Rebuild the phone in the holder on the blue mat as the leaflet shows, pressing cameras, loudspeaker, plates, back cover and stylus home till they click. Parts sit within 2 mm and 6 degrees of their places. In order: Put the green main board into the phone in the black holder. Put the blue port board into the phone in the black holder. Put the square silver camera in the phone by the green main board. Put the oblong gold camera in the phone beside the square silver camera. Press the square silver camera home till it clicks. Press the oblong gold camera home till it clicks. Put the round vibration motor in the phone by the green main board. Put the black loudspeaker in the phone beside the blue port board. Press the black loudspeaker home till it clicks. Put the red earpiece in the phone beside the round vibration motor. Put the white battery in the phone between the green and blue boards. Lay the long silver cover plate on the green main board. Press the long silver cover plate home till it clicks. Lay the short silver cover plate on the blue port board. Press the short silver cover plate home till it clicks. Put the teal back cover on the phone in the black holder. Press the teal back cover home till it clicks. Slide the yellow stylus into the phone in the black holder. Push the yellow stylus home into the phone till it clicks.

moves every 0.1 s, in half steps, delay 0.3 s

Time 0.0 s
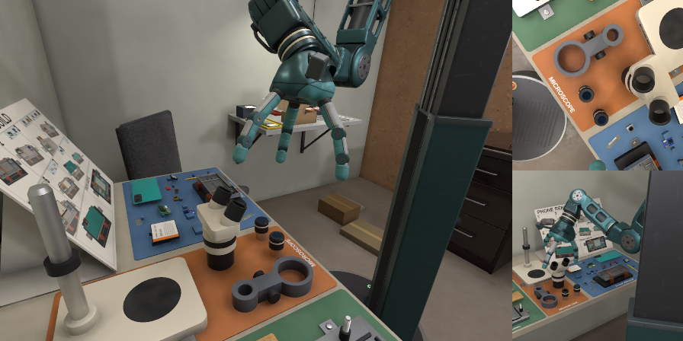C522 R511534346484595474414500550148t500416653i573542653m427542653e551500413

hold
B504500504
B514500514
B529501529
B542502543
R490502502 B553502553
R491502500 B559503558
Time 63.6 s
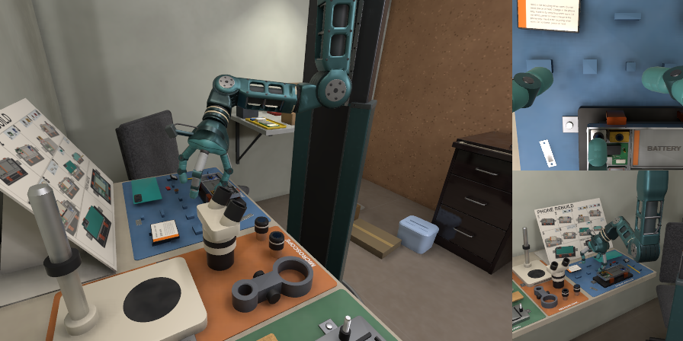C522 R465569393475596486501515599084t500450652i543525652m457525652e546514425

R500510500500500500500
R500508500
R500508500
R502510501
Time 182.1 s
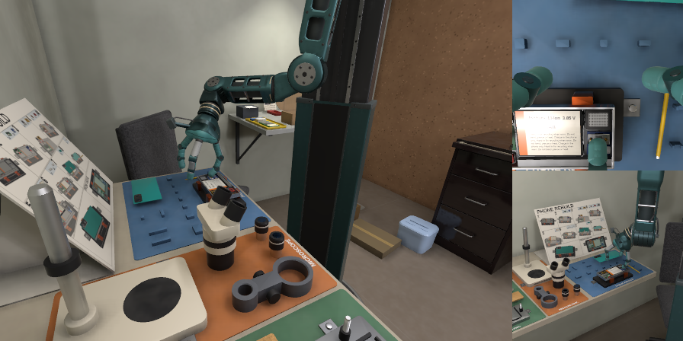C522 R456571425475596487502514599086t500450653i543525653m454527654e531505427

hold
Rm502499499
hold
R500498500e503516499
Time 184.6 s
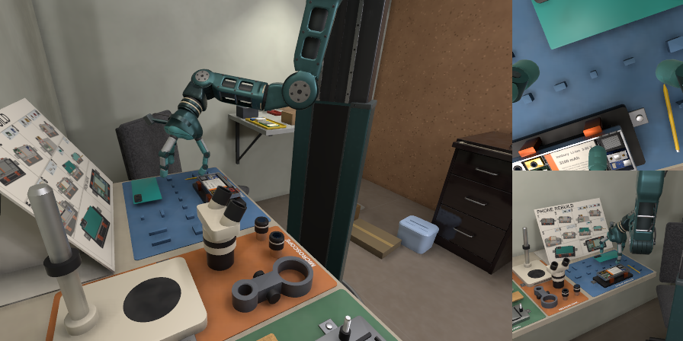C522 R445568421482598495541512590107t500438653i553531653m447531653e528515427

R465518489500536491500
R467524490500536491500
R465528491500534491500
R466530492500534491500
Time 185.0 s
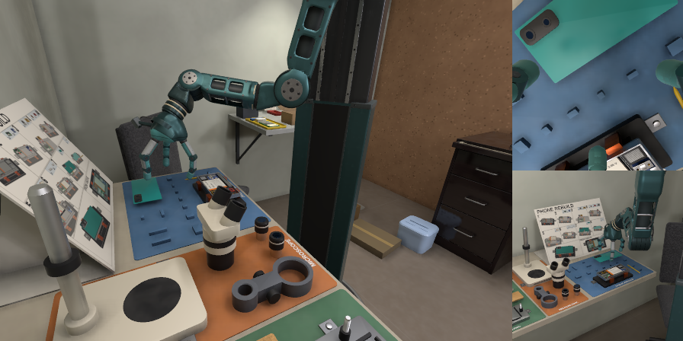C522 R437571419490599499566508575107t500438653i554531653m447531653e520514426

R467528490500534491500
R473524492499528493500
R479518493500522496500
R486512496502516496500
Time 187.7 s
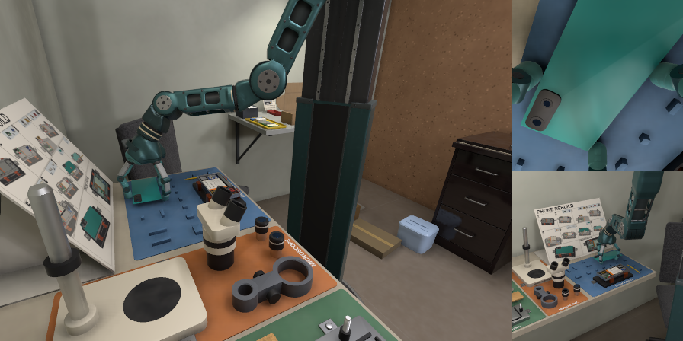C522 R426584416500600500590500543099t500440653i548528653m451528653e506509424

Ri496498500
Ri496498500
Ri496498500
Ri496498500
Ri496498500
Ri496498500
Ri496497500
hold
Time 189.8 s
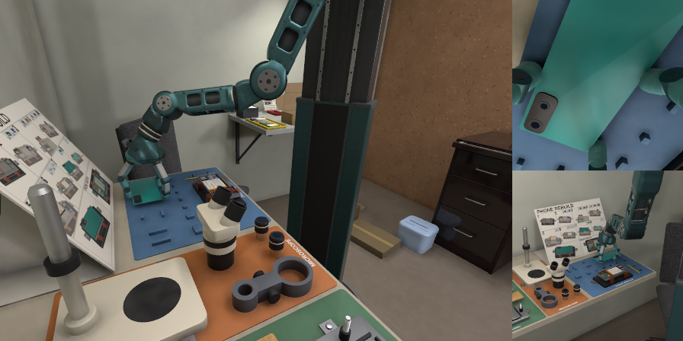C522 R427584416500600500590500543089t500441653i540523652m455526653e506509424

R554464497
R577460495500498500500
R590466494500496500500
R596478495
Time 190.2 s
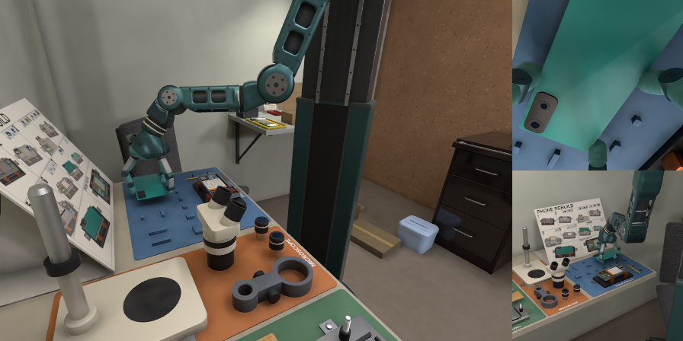C522 R433578416500600500590500543088t500441653i540523652m455526653e515512424

R598490495501498498500i494495499
R596498495501496498500
R597500493i494495499
R595502494500496500500i494495499m503498500
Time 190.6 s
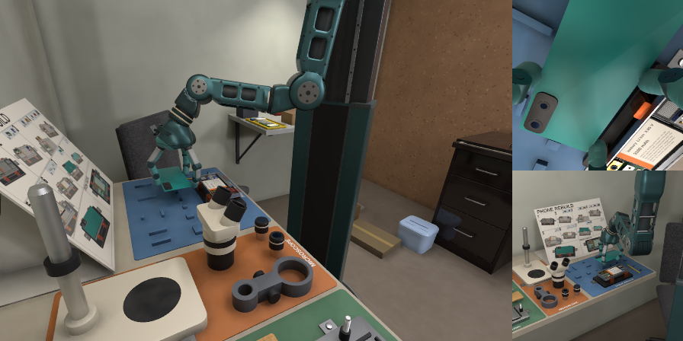C522 R450573415500600500589501545088t500441653i540523652m455526653e530515424

R583504495i494495499
R567506497i494495499
R545508498501498498500i494494499
R525508498i494494499
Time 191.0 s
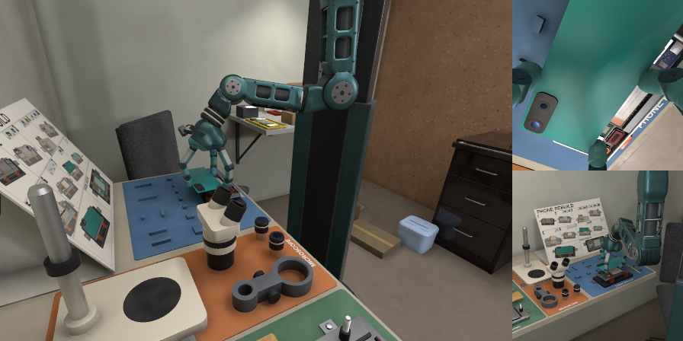C522 R473573413499600500588500547088t500441653i540523652m455526653e554514426

R512506499i494494499
Ri494494499
Ri495494499
Ri495494499
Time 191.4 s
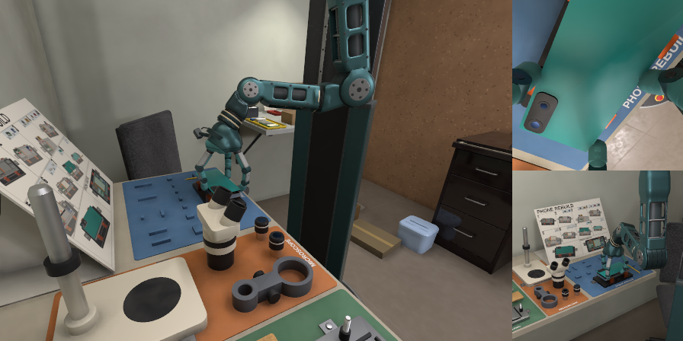C522 R479575413500600501588500548088t500441653i540523652m455526653e560513427

Ri494494499
R498504504500506500500i494494499
R496506505498510499500i495494499m502498500
R498506504i495494499
R499504502499502502500i495494499
R500504500i495494499
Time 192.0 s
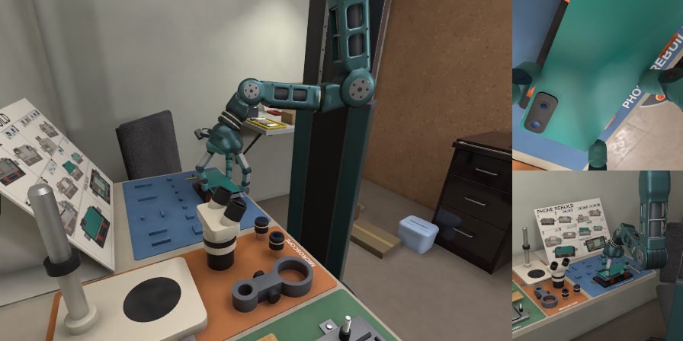C522 R479575413500600500589500546089t500441653i540523652m455526653e561513427

R500502500i495493499
Ri495493499
Ri495493499
Ri495493499
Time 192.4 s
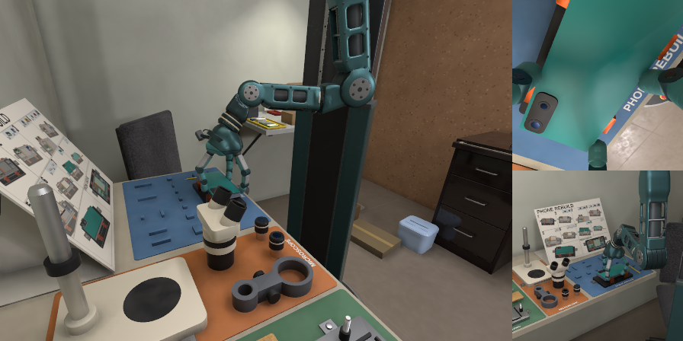C522 R479576413500600500590500544089t500441653i540523652m455526653e561513426

Ri495493499
Rt500506500i496495499m501499500
Rt500502500i499498500
Rt500499500i501500500m499500500
Rt500499500i501501500m499501500
Rt500498500i502501500m498501500
Rt500498500i502501500m497502500
Rt500495500i507504500m494504500
Rt500495500i512507500m492505500
Rt500497500m494503500
Rt500501500
Rt500503500i503502500
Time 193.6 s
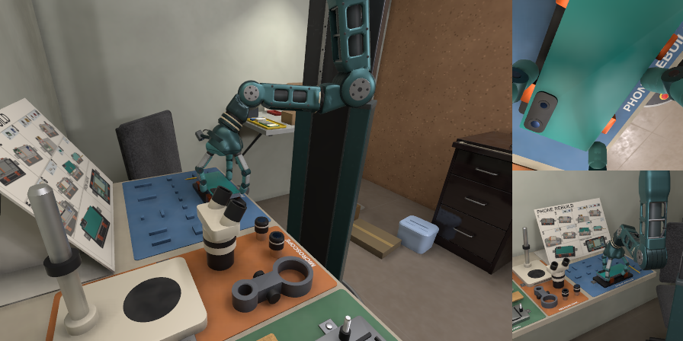C522 R479576414500600500590500544097t500437652i543525652m451528653e561513426

Rt500503500
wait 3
R500494500
R500484500
R500474500
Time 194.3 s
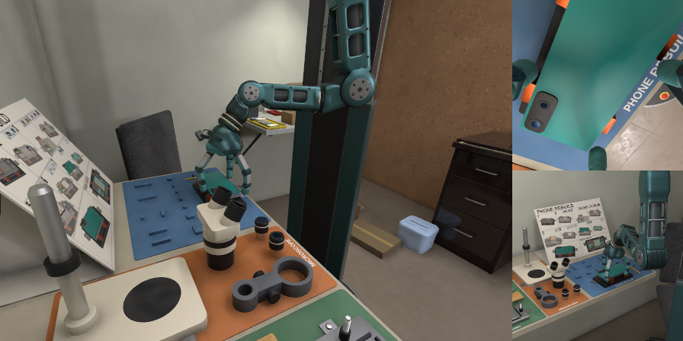C522 R479576413500600500590501544109t500437652i554531653m446531653e561513426

R500468500
R500478500
hold
hold
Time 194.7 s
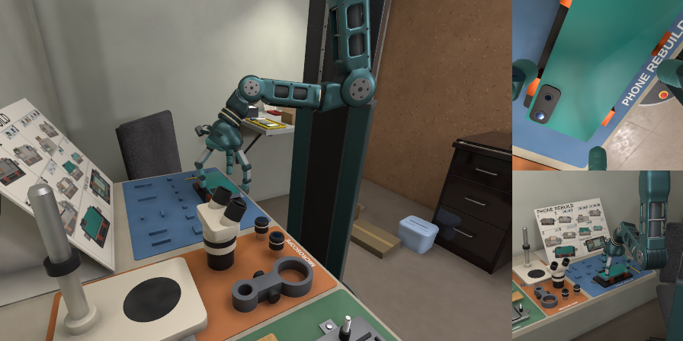C522 R479572414499600500590501544109t500437652i554531653m446531653e561513426

R493496501501494503500t500503500i498499500m501499500
R486490502504486506500t500508500i493496500m506496500
R479490504504480511500t500512500i490494500m509495500
R472492503503476512500m509495500
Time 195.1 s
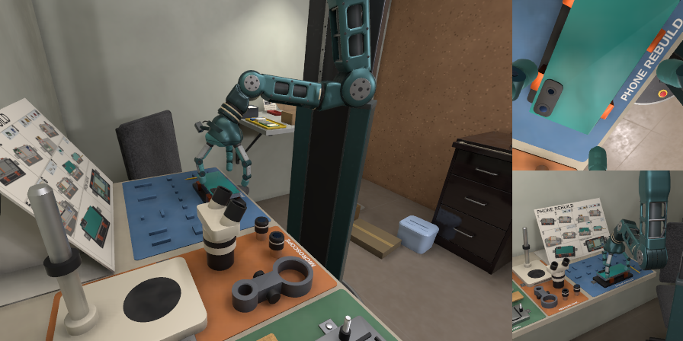C522 R479570414499600500590501544109t500437652i554531653m446531653e561513426

R470494504505472513500t500507500i488493499m512493499
R472498505505472513500t500493500i499499500m501500500
R472500505504472515500t500498500i501500500m501500500
R470500504504472515500t500501500i503502500
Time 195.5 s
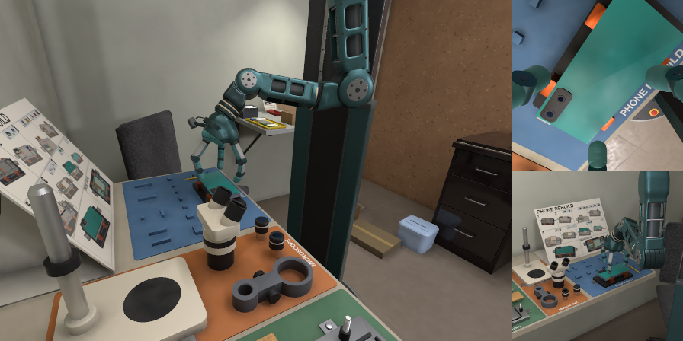C522 R474568414492600502581506558088t500449652i545526653m454526653e560513425

R470500504504472515500
R472502505505474513500
R475500507503476512500
R479500504502480510500
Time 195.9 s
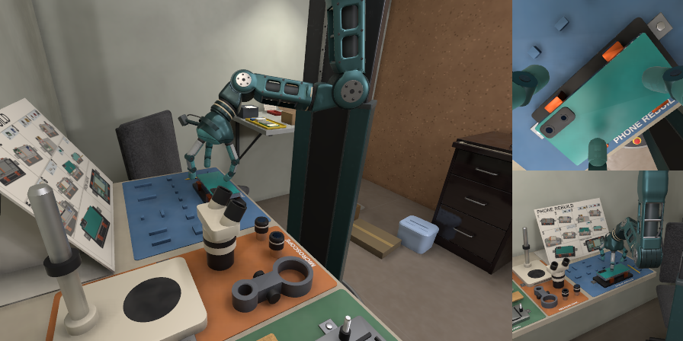C522 R467568415480598503567511574086t500448653i544525652m456525653e557514424

R486500502501486507500
R490500502503492503500
R495500502501496503500
hold
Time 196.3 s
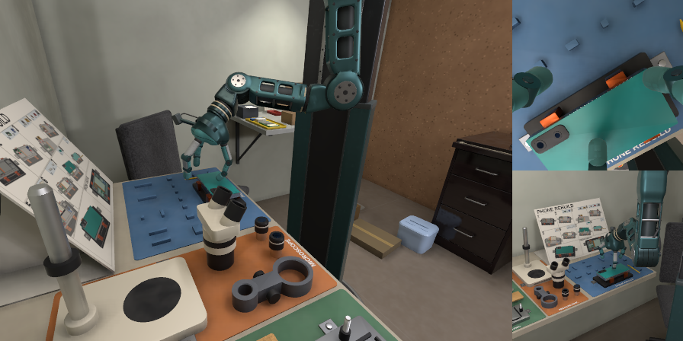C522 R462568416472596501553514584085t500450653i544525652m456525653e553515423

R502500501500500500500
hold
R501500498
R501506498
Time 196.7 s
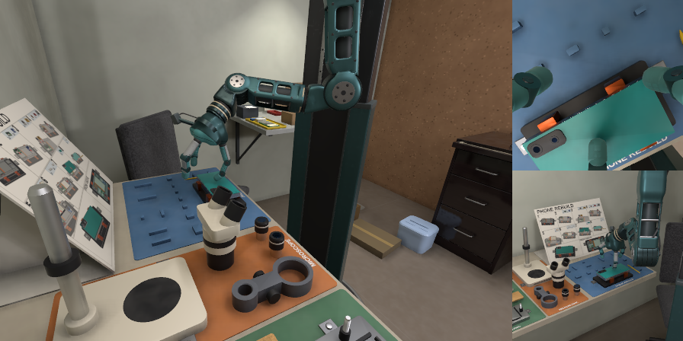C522 R461568417471596501550515585085t500450653i544525652m456525653e552515423

R501512498
R501512498
R501508498
R500506500
R500508500
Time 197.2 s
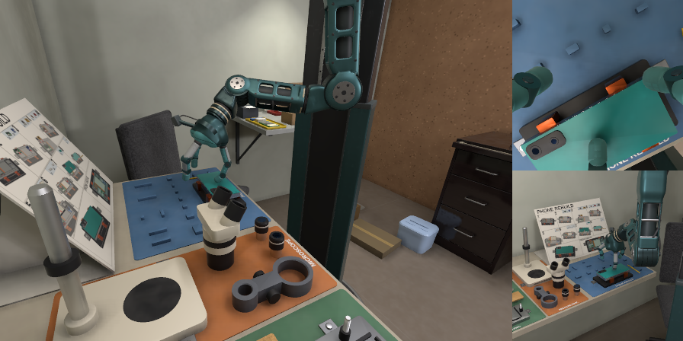C522 R461570416471596501550514585085t500450653i544525652m456525653e553515423

R500510500
R500512500500502500500m498501500
R497514501
R497516501m496502501
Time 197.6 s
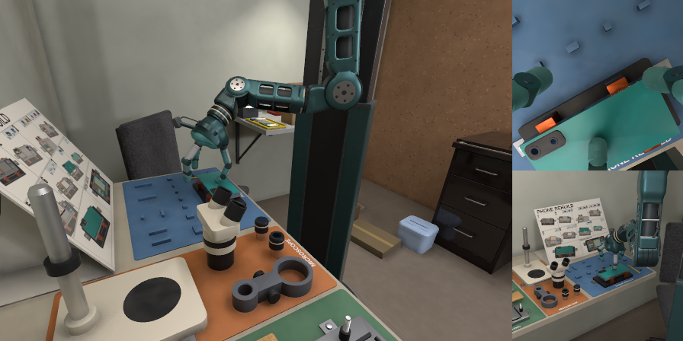C522 R462571416471596501550514585083t500450653i544525652m458524652e552515423

Rm496502502
hold
Rm495503503
Rm494503504
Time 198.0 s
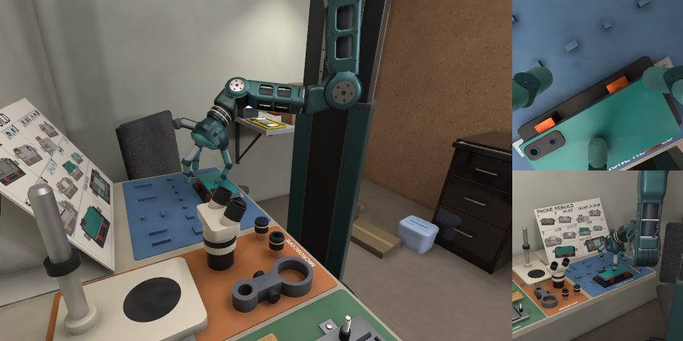C522 R462571416472596501551514585083t500450653i544525652m459524650e552515423

Rm493504504
R498516499
R498520499m492504503
R498522499m492505503
R498524499
R498526499m491505503
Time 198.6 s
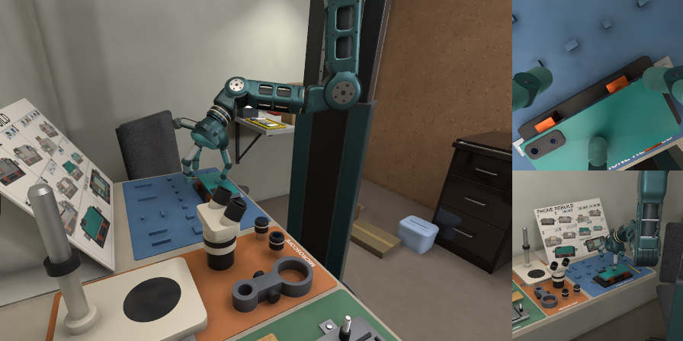C522 R462571416473596501551514585083t500450653i544525652m459524652e552515423

R498528499m490506503
hold
Rm488507504
hold
Rm487508504
R498524499t500503500i498499500m500500499
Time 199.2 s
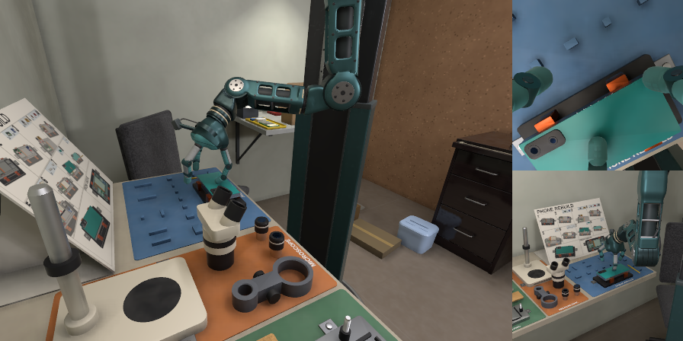C522 R462572416474596501551513585082t500450653i544525652m459523651e551515423

R497512503t500508497i493496497m509495490
R495500507502500505500t500512491i490494492m513493485
R492486518499500502500t500512489i490494490m512493487
R493482530500500496500t500512487i490494487m510494493
R493488536501502494500t500511492i490494491m509495498
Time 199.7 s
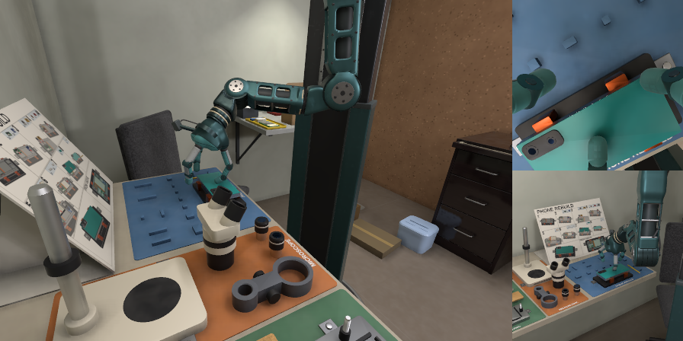C522 R462572417474596501551513585072t500455651i540523651m465520646e551515423

R491494535500502491500i490494494m510494499
R491498535500502491500i491495498m510494500
R488500536500502491500t500502499i490494499m504497500
R490504537500502491500t500503499i491495500m504498500
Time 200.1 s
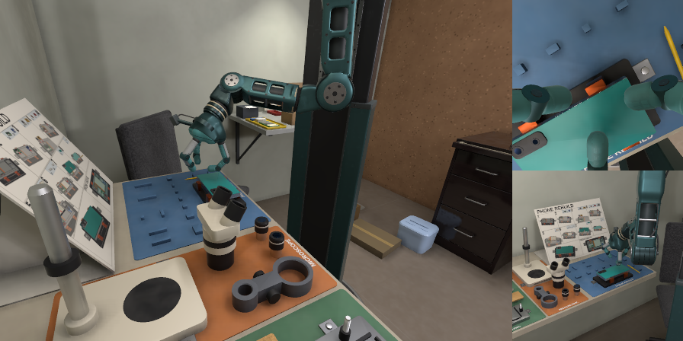C522 R460569424478598501552511584038t500471637i525514637m479512636e546516423

R491508535500502489500t500506500i496498500m503498500
R492512534500502489500t500510500i496498500
R493514532500502491500t500503499i496498498m503498498
R493518532500502491500t500509494i485492490m514492490
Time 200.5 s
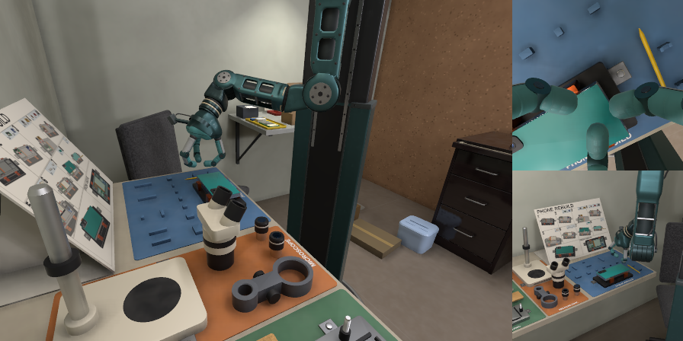C522 R458570431484599501554508584025t500474636i516509636m485509636e541516424

R492522529501502492500t500503500i499499500m500500501
R493526525501500494500m497502502
R495528522501500494500t500499502i500500501m499501501
R495530522501502494500t500501501i503502502m497502501
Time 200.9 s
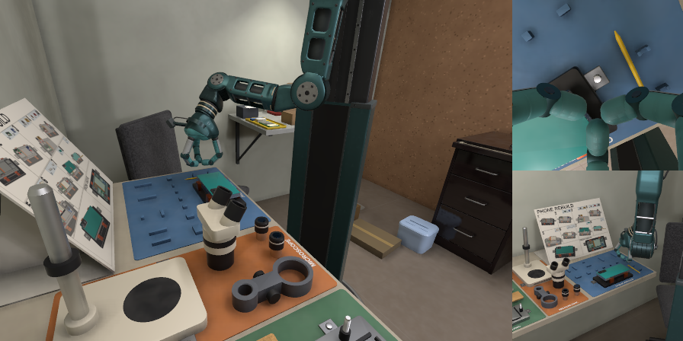C522 R457574438491600501556504583006t500484633i508505633m492504633e533516427

R496530520501502494500
R496530520501502494500
R496530518500500496500
R495528515500500496500
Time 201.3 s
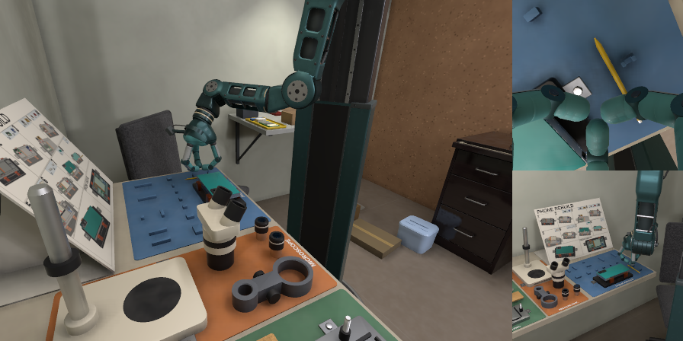C522 R456580443496600501556502583012t500485636i512507636m488507635e528515430

R497522512
R497510507
hold
R500500500
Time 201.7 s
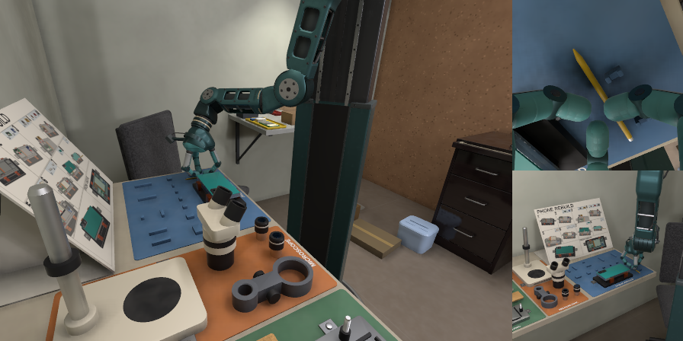C522 R455586446499600501557500582013t500485636i513507636m487507636e524514432

hold
R502502501499500497500
R503506499499502497500
R503510499
R503510499
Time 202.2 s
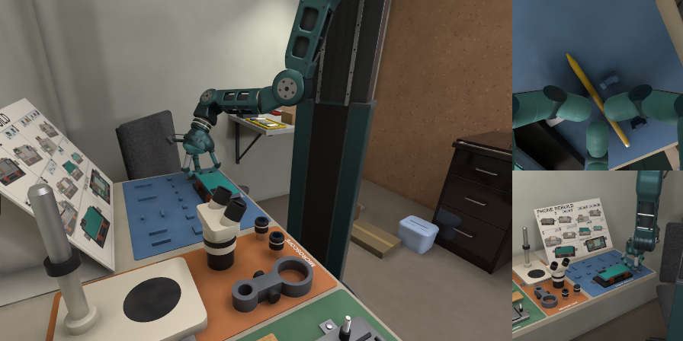C522 R455587446500600501557500582014t500485636i513507636m487507636e523514432

R502508501
R500506500
R500504500
R500504500498500499500
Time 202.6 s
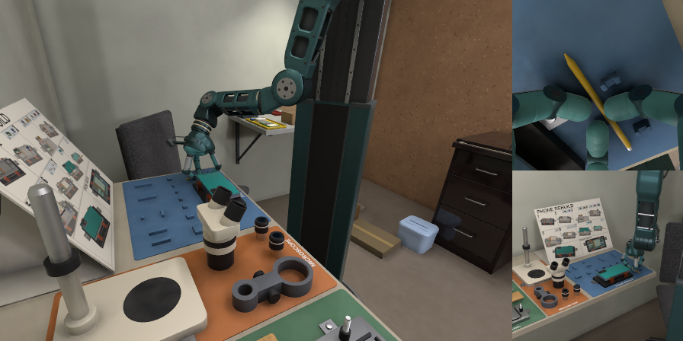C522 R456589446501600500558500582014t500485636i513507636m487507636e523514433

hold
Rt500500501m500500501
Ri500500501
Rt500502501i498499501m502499501
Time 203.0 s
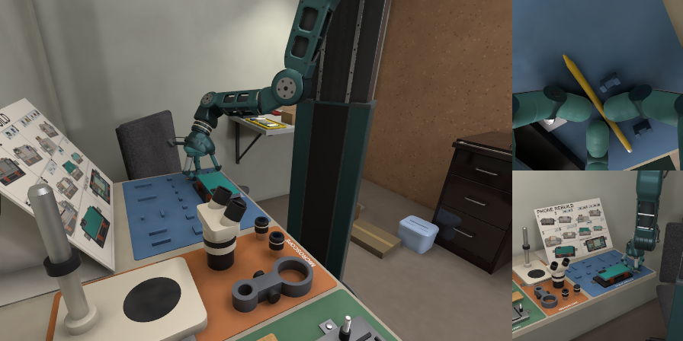C522 R456589446501600499558500582013t500485636i513507636m487507636e522514433

Rt500505500i496498500m504498500
Ri496498500
Rt500505500i496498500m504497500
Rt500504500i501500500m504498500
Rt500504500m504498500
Rt500505500m505497500
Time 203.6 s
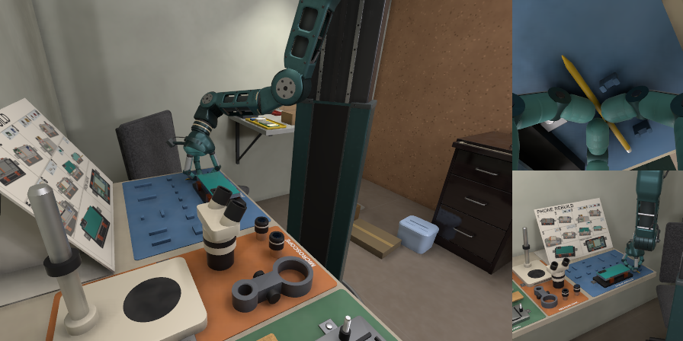C522 R455589446501600499558500582007t500489636i510506636m490506636e522514433

Rt500500499i499499499m501499499
Rt500502498i496497498m503498497
Rt500502497i495497497m504498496
hold
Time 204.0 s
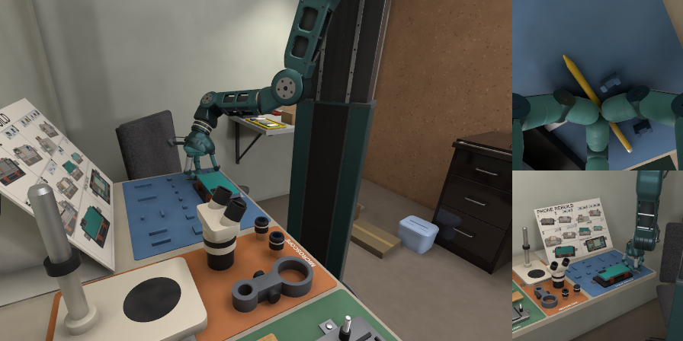C522 R455589446501600499558500582004t500492637i512507636m492504637e522514433

hold
R500502500
R500498500
R500492500500498500500
R498488499500492500500
R495484496502486501500t500502499
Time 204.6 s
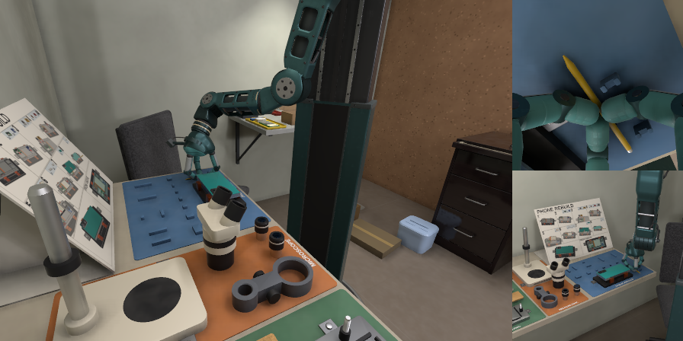C522 R455589446501600499558500582004t500492636i511506636m492504636e522514433

R491480491502476501500
R489480491500468500500
R487486490498462499500i496498498
R485492489498462499500
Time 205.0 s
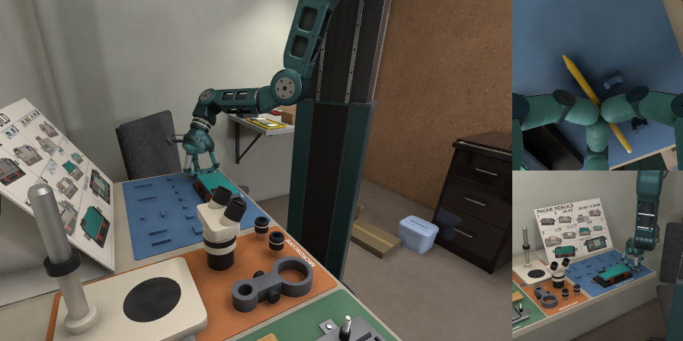C522 R455586446500600500551500586004t500492636i511506636m492504636e522514433

R485496489500462500500
R485498489500462500500
R486500487500462500500
R486500487500464500500
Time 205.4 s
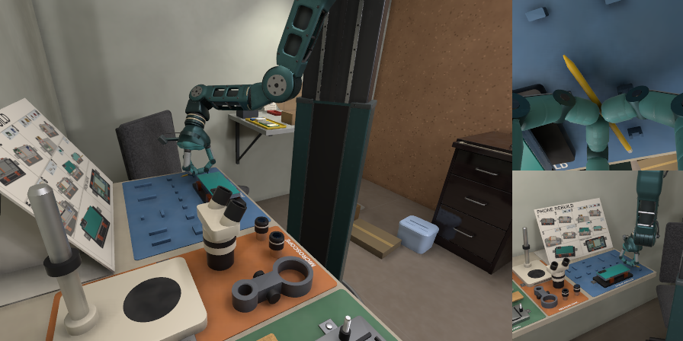C522 R452583444501600500526500596004t500492636i511506636m492504636e516512435

R486500487500464500500
R485500489500462500500
R485500489500462500500
R486500487500462500500
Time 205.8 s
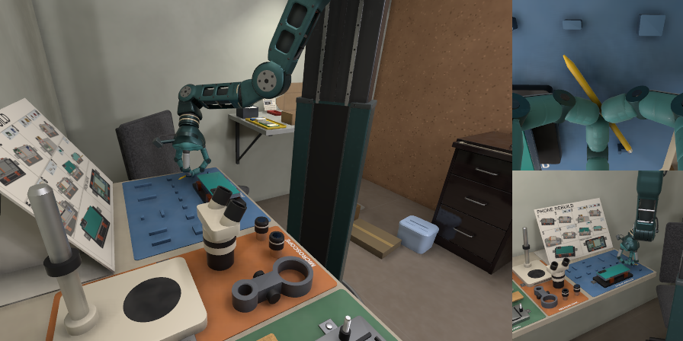C522 R449583441500600500499500600004t500492636i511506636m492504636e509510436

R485500489500464500500
R485502489500464500500
R485506489500464500500
R487510490500464500500
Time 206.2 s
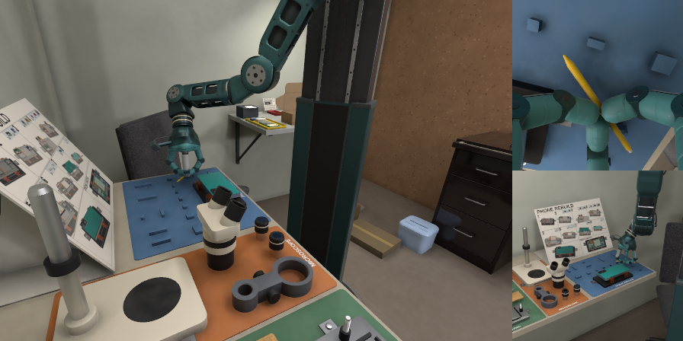C522 R446583438500600500471500596004t500492636i511506636m492504636e502507436

R489512491500468500500
R492514492500476500500
R495510496500484500500
R496506498500490500500
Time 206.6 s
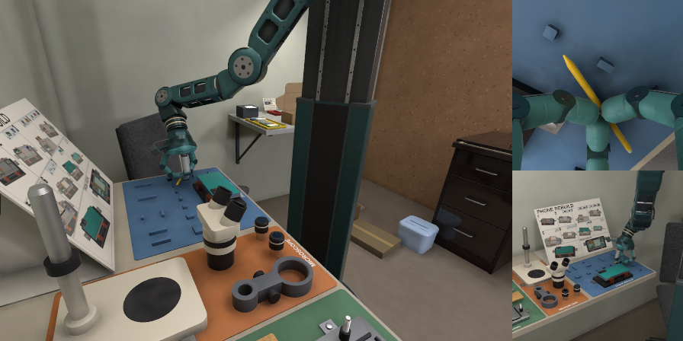C522 R443585436500600500447500585004t500492636i511506636m492504636e493502436

hold
hold
hold
R502506501
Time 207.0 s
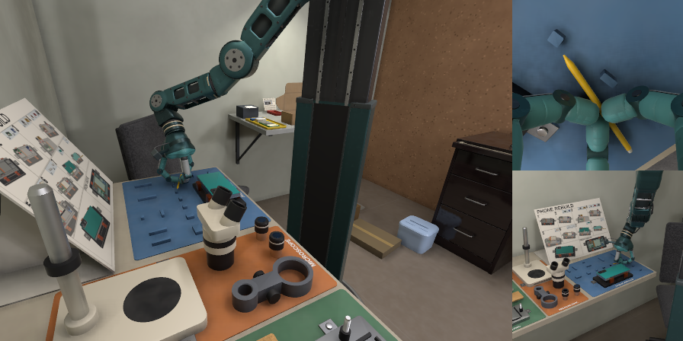C522 R442587435500600500438500578004t500492636i511506636m492504636e488498436

R504510502
R501508503
R502506501
hold
R500502500
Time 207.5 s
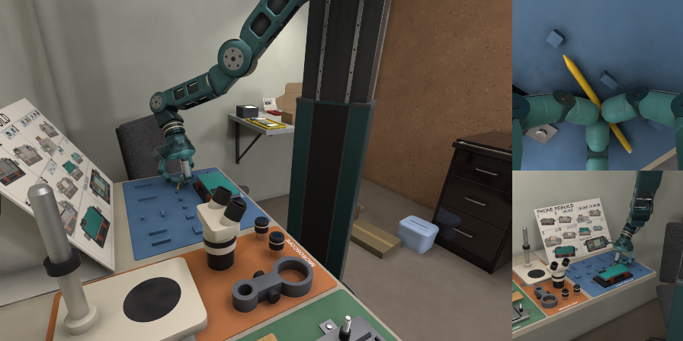C522 R442588436500600500438500578004t500492636i511506636m492504636e487497436

hold
hold
Rt500502498
Rt500500499i497498499m502499498
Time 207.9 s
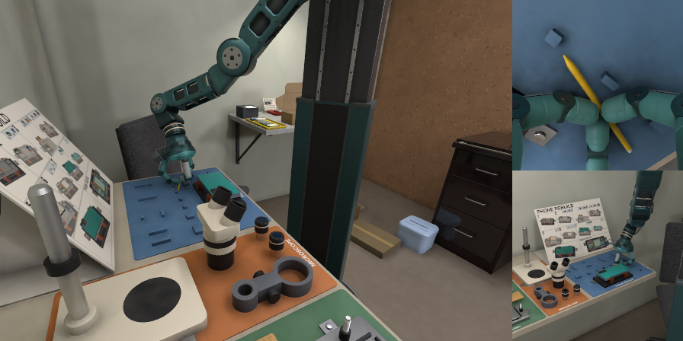C522 R442589436500600500438500578004t500492636i511506636m492504636e486497437

Rt500496500i500500499m498501500
Rt500493500i502501500m495503500
Rt500493501i502501501m494503501
Rt500494501i503501501m494504501
Rm495503501
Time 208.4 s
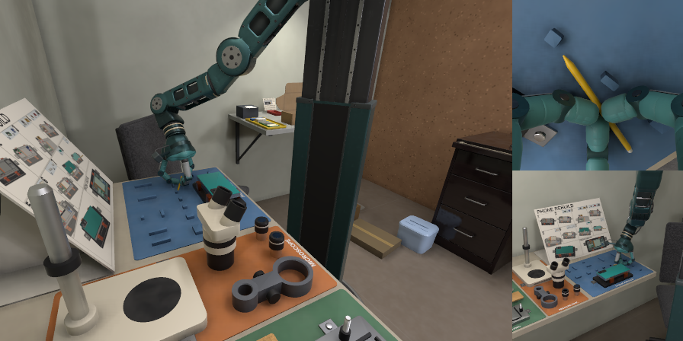C522 R442589436500600500438500578004t500491636i511506636m492504636e486496437

Rt500497501i502501501
R500500500m497502501
R500496500i501501501
R500492500t500501500i499499500m501499500
